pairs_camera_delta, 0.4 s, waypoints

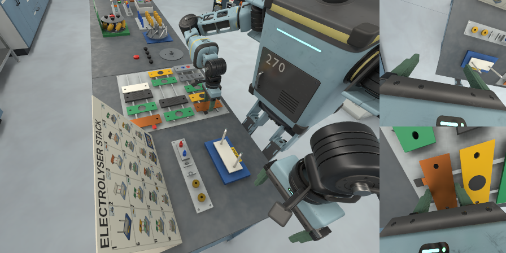R 94 -110 889, -6 65 76, -32 -73 60, 56. L 188 174 381, -6 65 76, -36 -72 59, 110. Base. Camera 619, 6 -64 -76

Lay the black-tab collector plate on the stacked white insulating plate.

R: position x=+1 y=-6 z=-8 grip=-4 | L: position x=+0 y=+0 z=+0 | base forward=+0 left=+0 turn_left=+0.0
